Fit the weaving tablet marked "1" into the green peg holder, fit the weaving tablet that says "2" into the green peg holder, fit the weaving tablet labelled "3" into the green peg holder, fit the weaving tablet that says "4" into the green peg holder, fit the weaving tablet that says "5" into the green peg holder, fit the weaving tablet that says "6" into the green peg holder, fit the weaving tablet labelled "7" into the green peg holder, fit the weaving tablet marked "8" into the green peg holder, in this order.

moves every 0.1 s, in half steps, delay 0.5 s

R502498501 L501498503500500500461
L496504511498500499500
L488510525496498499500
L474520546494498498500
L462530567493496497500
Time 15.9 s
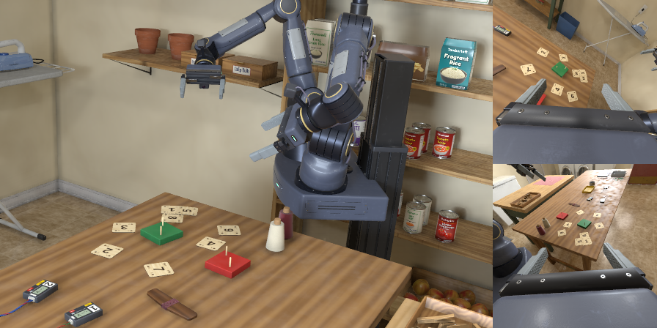C519 R476612725501546411400505502110e540547798 L517607600426555539522464591110e574546649

L454536577491496496500
L453538578489496496500
L456538577491496496500
L456538577491496495500
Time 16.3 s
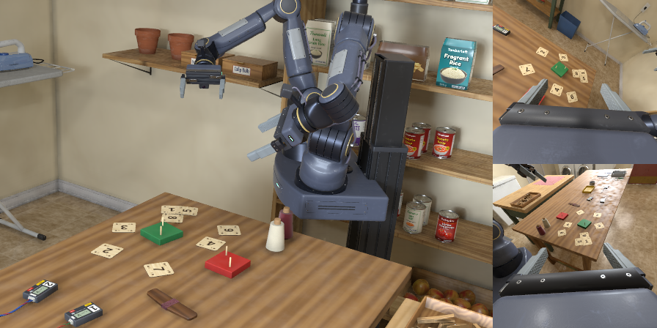C519 R476612724501546411400505502110e540547798 L515609604427556538521465592097e575546651

L454540577491496495500
L451542578489496496500
L452542576489496496500
L455540573491496496500
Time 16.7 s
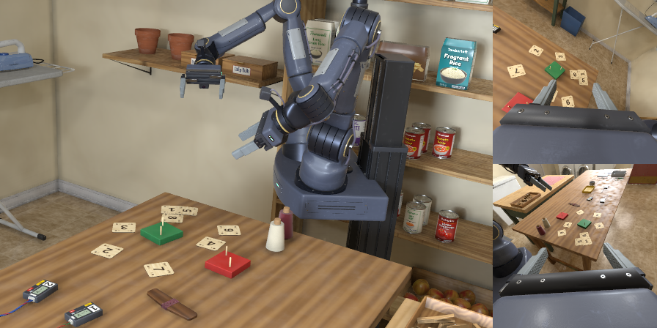C519 R476612725501546411400505502110e540547798 L505618620427561532517471594071e580543660

L455542575491496496500
L453544572491494496500
L454546570491494496500
L455550568491496496500
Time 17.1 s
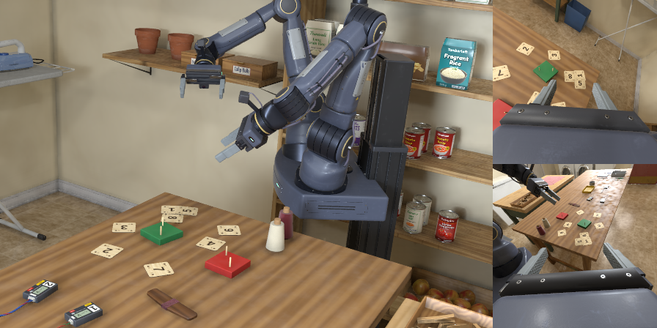C519 R476612725501546411400505502110e540547798 L494627637429566525513478597071e584543663

L454554566491496496500
L453558561493496497500
L464570538491496496500e394542434
L481578499491496496500
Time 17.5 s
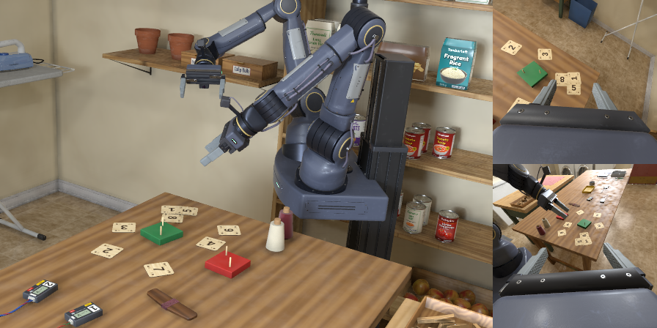C519 R476612725501546411400505502110e540547798 L483637653430570517509485598071e582544657

L495582474491496496500
L506584462491494496500
L507572471493496497500
L501544492494498498500
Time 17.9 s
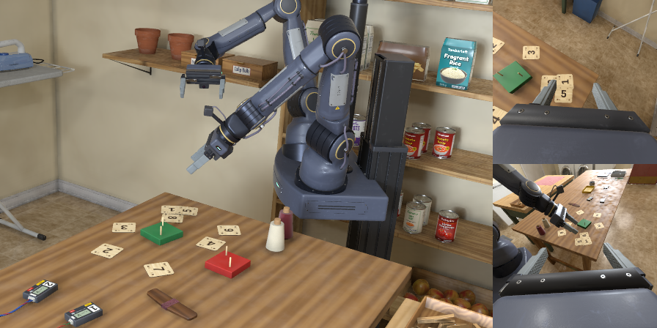C519 R476612725501546411400505502110e540547798 L473651667432573510506491599071e565549642

L499520504
L500506504
L502500501
hold
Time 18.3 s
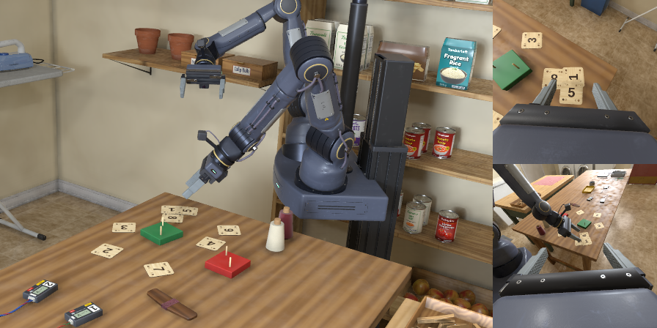C519 R476612725501546411400505502110e541547799 L472669661434575503502498600071e548561629

hold
hold
hold
L502496501
hold
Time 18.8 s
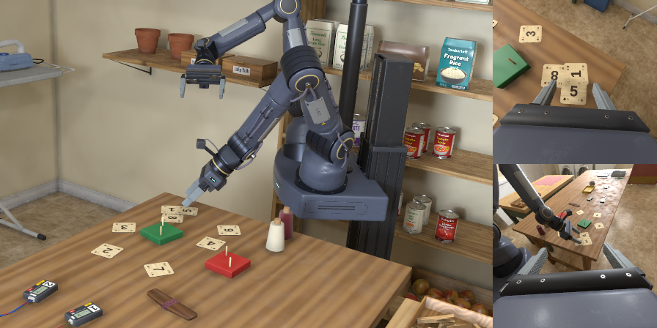C519 R476612725501546411400505502110e541547798 L471673661435576501502500600071e542567625

hold
L502500501
L500512500
L500524500
L500528500
L499524502
L501518503
L502514501500500500497
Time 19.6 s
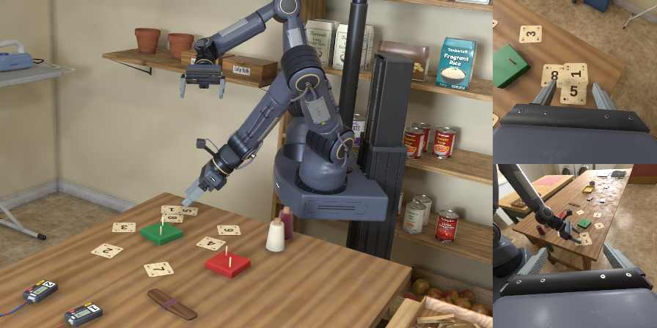C519 R476612725501546411400505502110e540547798 L472673661435576501502500600071e543567626

L502508501500500500497
L502504501500500500497
L502502501
L502502501500500500497
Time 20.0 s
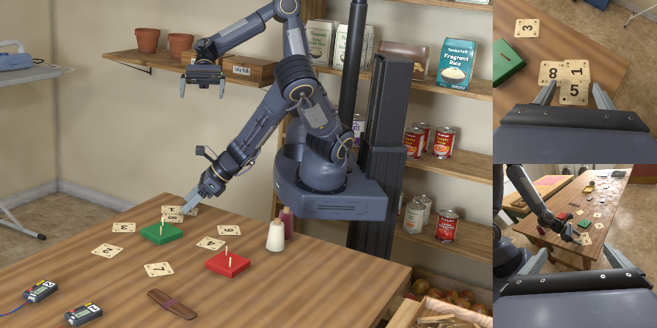C519 R476612725501546411400505502110e541547798 L471679661435576501502500600071e538573622

L502502501500500500497
hold
L502502501500500500497
hold
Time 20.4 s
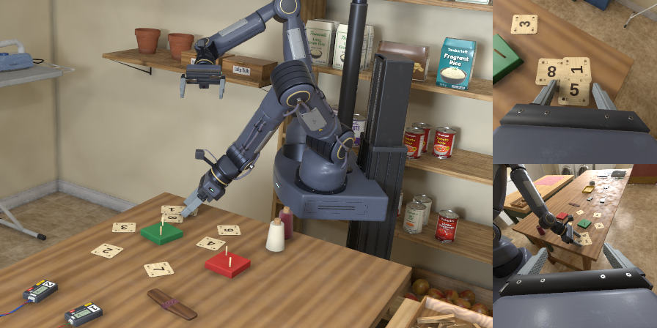C519 R476612725501546411400505502110e541547798 L471681661435576501502500600071e537575621

L502502501501500498497
hold
L502502501500500500497
hold
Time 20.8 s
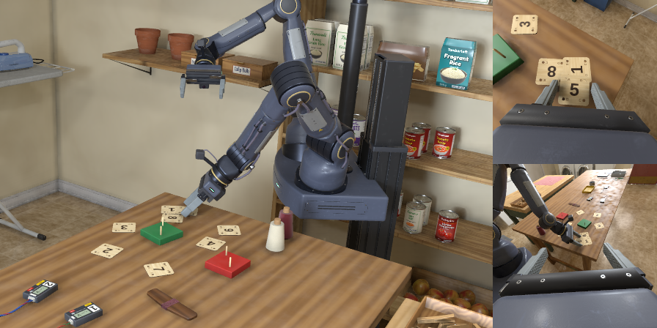C519 R476612725501546411400505502110e540547798 L471681661434575501502500600065e537576620

L502502501500500500497
L502502501500500500497
L504494500500500500497
L508478497501500498497
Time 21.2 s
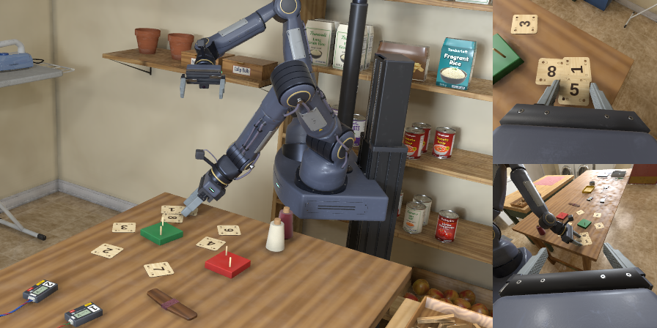C519 R476612725501546411400505502110e540547798 L471681661435576501502500600060e537575621

L523470490500500500497
L549480478500500500497
L557498474500500500497
L539514481500500500497
L519520490500500500497
